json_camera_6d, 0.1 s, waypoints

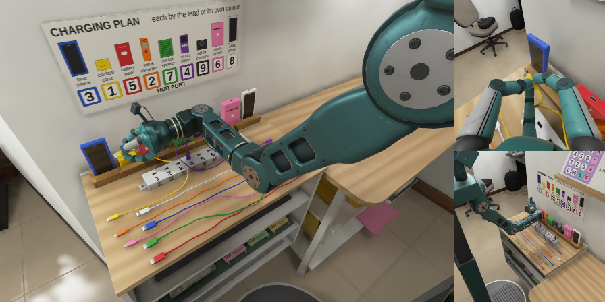R -292 4 686, -88 38 29, 27 -12 96, 4, tips 0 -1 145, 13 8 151, -12 7 152. Base. Camera 592, 1 -74 -67
{"arm": {"position": [-0.292, 0.004, 0.686], "rotation": [-0.399, -0.917, -0.004, 0.267, -0.120, 0.956], "gripper": 0.004, "thumb": [0.000, -0.001, 0.145], "index": [0.013, 0.008, 0.151], "middle": [-0.012, 0.007, 0.152]}, "base": [0.000, 0.000, 0.000]}

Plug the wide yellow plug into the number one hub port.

{"arm": {"position": [-0.292, -0.018, 0.666], "rotation": [-0.404, -0.915, -0.004, 0.269, -0.123, 0.955], "gripper": 0.019, "thumb": [0.000, 0.009, 0.137], "index": [-0.019, -0.010, 0.126], "middle": [0.019, -0.011, 0.127]}, "base": [0.000, 0.000, 0.000]}
